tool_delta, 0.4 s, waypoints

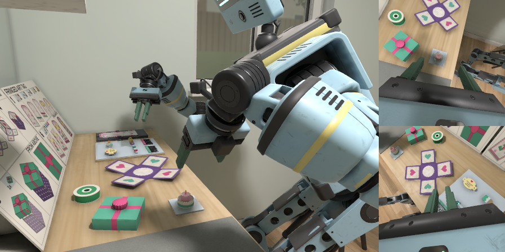R -179 192 928, -13 76 -63, -98 -1 20, 18. L 27 196 519, -26 79 55, 91 1 42, 85. Base. Camera 337, 0 23 97, 100 -1 0

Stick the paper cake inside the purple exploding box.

R497538558494474510482 L498497549493475512496 B500500500
